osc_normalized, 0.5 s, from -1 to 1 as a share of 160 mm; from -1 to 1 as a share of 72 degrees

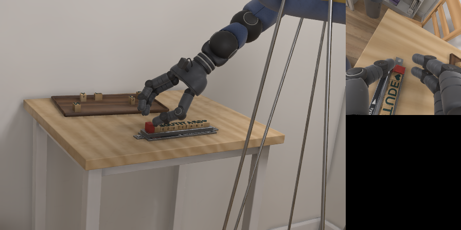R 532 -173 868, 42 58 -70, 91 -24 34, 33, tips 0 -29 176, 15 27 178, -15 28 178. Base. Camera -189 944 1273, 49 -82 -29, -84 -53 9

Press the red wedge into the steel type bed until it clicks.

[0.130, -0.076, -0.005, 0.000, 0.000, 0.000, 0.56, 0.000, 0.000, 0.000, 0.000, 0.000, 0.000, 0.000, 0.000, 0.000, 0.000, 0.000, 0.000]
